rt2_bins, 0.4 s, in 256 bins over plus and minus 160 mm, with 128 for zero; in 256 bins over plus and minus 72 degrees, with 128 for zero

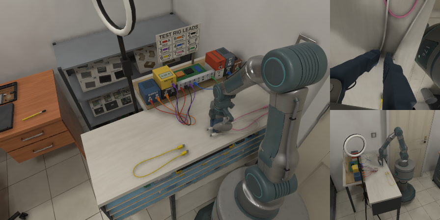R 383 -50 26, 0 4 -100, -97 24 1, 13. Base. Camera -101 427 873, 63 -27 -73, -45 -89 -6

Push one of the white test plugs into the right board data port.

0 131 127 123 129 133 128 218 128 128 128
